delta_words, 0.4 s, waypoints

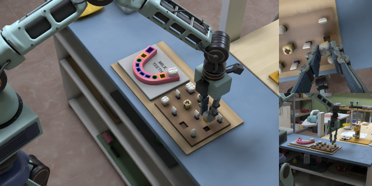R 192 1139 901, 0 100 1, 59 0 -81, 23. Base. Camera 1239, -1 76 65, 100 2 0

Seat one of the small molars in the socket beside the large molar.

R left 38 up 28 away 60 cw 7 close 23 B500500500
